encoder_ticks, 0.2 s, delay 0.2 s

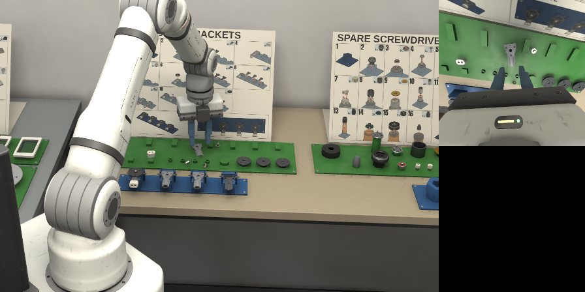R joints -25 43 93 0 44 -33, 594 244 49, 1 0 -100, 84 -54 1, 30. Torso joints 480. Base. Camera -545 -913 1024, 62 59 -52, 70 -71 2
1768,2536,3106,2045,2544,1675,30,480,0,0,2048

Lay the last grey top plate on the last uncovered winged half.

1768,2568,3106,2045,2512,1675,30,480,0,0,2048
